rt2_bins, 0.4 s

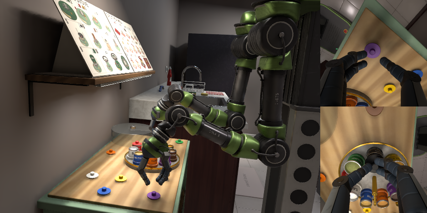R 475 -94 109, -1 0 -100, -100 9 0, 5, tips 0 -11 145, 12 10 147, -12 12 146. L 423 309 77, 0 0 -100, 86 51 0, 25, tips 0 22 145, 12 -22 146, -12 -20 147. Base. Camera 294 1088 477, 15 -97 -18, -99 -16 5

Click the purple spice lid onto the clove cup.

0 128 129 116 128 128 128 255 128 128 128 128 128 128 128 128 128 128 129 104 128 128 128 230 128 122 128 128 132 128 128 133 128 128 128 128
